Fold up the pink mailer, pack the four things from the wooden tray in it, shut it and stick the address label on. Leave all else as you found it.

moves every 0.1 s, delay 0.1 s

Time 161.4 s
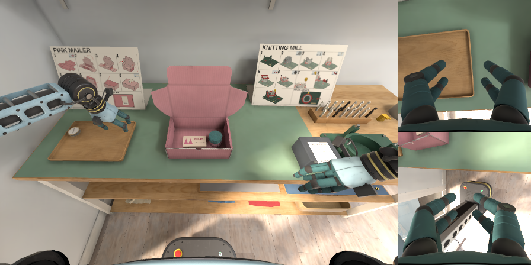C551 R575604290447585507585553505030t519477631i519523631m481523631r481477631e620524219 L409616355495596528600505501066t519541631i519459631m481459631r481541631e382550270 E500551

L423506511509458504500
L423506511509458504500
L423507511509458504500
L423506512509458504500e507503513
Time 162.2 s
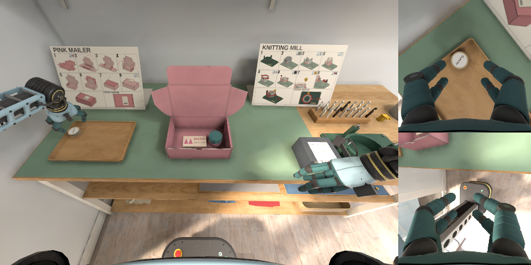C551 R575604290447585507585553505030t519477631i519523631m481523631r481477631e621524219 L355620363459588523552502585066t519541631i519459631m481459631r481541631e386554277 E500551

L475501504
hold
hold
hold
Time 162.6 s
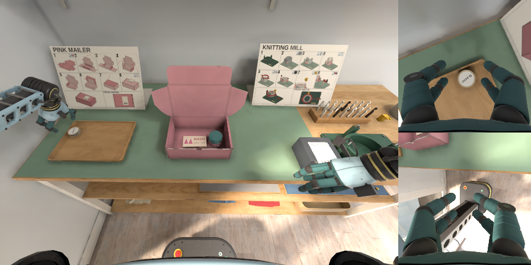C551 R575604290447585507585553505030t519477631i519523631m481523631r481477631e621523219 L349621364455587520541500591066t519541631i519459631m481459631r481541631e389555280 E500551

hold
hold
hold
L502499499
hold
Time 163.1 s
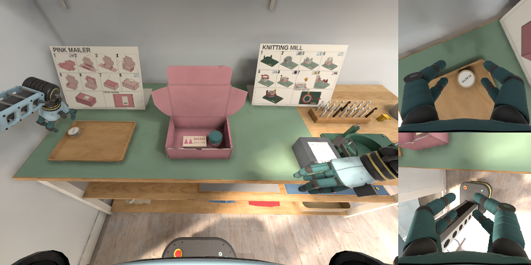C551 R575604290447585507585553505030t519477631i519523631m481523631r481477631e621524219 L349621364454587520541500591066t519541631i519459631m481459631r481541631e389555280 E500551

hold
hold
L502511501
L503522502
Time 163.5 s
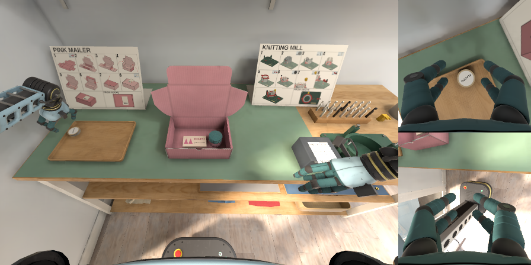C551 R575604290447585507585553505030t519477631i519523631m481523631r481477631e621524219 L349622364454587520541500591066t519541631i519459631m481459631r481541631e390556280 E500551

L503531502
L503532501
L502526500
L501518499
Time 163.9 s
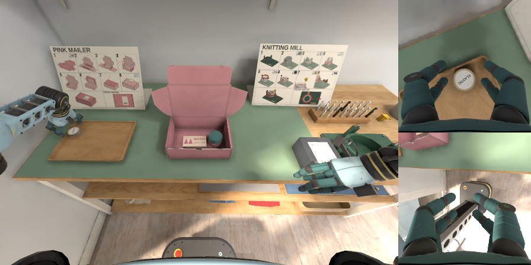C551 R575604290447585507585553505030t519477631i519523631m481523631r481477631e621523219 L350632365454587520541500591066t519541631i519459631m481459631r481541631e393561283 E500551

L500510499
hold
hold
hold
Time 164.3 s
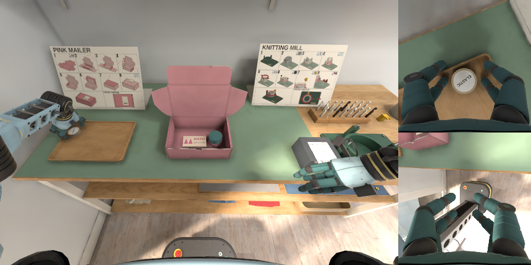C551 R575604290447585507585553505030t519477631i519523631m481523631r481477631e620524219 L350635365454587520541500591066t519541631i519459631m481459631r481541631e394562284 E500551

hold
Lt500488500i500512500m500512500r500488500
hold
Lt500488500i500512500r500488500
Lt500493500i500511500m500512500r500488500
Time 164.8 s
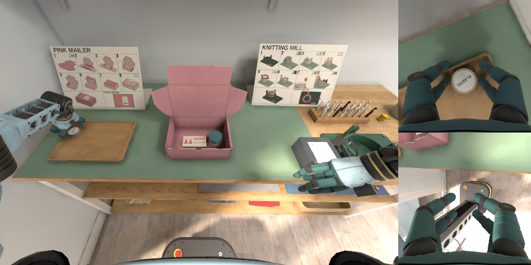C551 R575604290447585507585553505030t519477631i519523631m481523631r481477631e620524220 L350635365454587520541500591045t519530631i519469631m481467631r481532631e394562284 E500551

Lt500495500i500506500m500505500r500495500
Lt500495500i500505500m500501500r500500499
L500501499t500497499i500504498m500505498r500495498
Lt500494498i500510497m500512497r500488497
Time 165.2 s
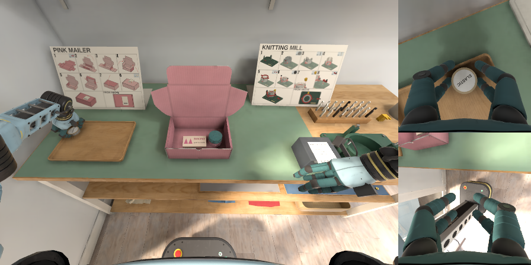C551 R575604290447585507585553505030t519477631i519523631m481523631r481477631e620524219 L350635365454587520541500591032t519524631i519476631m481470631r481530631e394562284 E500551

Lt500490497i500517494m500520495r500480495
Lt500491497i500515495m500520495r500481495
Lm500520495r500482495
Lt500507503i500488504m500506501r500496501
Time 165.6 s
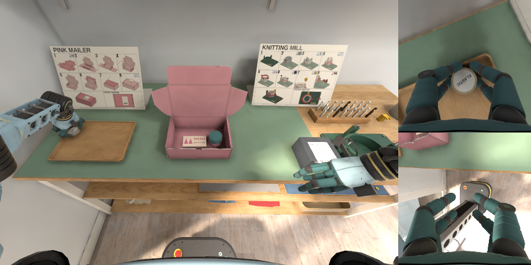C551 R575604290447585507585553505030t519477631i519523631m481523631r481477631e620524219 L350635365454587520541500591007t519515628i519491626m481471631r481527630e394562284 E500551

Lm500507500
Lm500509500r500495501
Lm500510500r500493500
Lt500501500m500511499r500492500
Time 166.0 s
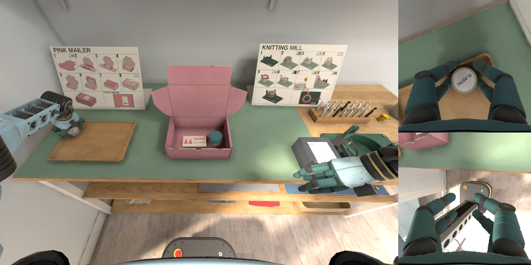C551 R575604290447585507585553505030t519477631i519523631m481523631r481477631e620524220 L350634365454587520541500591029t519523631i519478631m481471632r481528632e394562284 E500551

Lm500512498r500491499
Lm500513498r500490498
L500499500m500514497r500489498
L502482499500501500500m500515497r500488498
L506465498500503500500m500516496r500487497
L522459495500511500500m500517496
